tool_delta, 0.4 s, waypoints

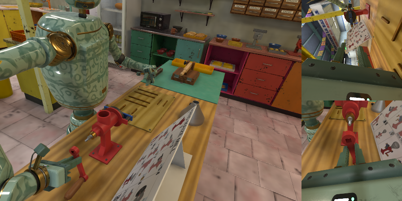R -209 501 400, 38 40 83, 92 -25 -30, 17. L 19 471 1023, -17 0 -99, 38 92 -7, 34. Base. Camera 622, 5 51 86, 99 -10 0

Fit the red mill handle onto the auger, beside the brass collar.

R506491512498504518483 L500500500 B500500500
